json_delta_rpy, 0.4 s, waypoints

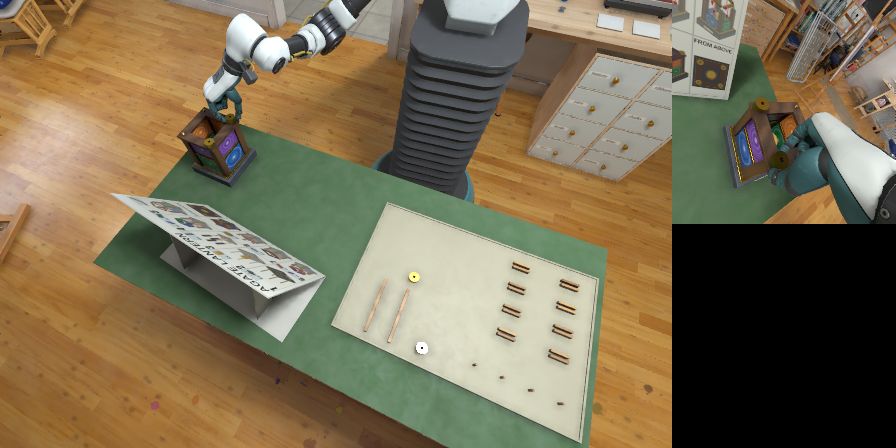R 503 -561 173, -2 -1 -100, 61 -79 0, 14, tips 17 27 125, 15 67 126, 7 45 69, -10 42 62, -21 40 56. Base. Camera 1047 -35 823, -43 -19 -88, -33 94 -4

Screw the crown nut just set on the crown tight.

{"arm": {"position": {"x": 0.2, "y": -0.2, "z": -0.1}, "grip": 0.08, "thumb": {"thumb_x": -18.3, "thumb_y": 5.5, "thumb_z": -0.4}, "index": {"index_x": 17.6, "index_y": -5.9, "index_z": -0.5}, "middle": {"middle_x": 0.0, "middle_y": -0.1, "middle_z": -0.8}, "ring": {"ring_x": 0.0, "ring_y": 0.0, "ring_z": -0.1}, "little": {"little_x": 0.4, "little_y": 0.0, "little_z": 0.2}}}
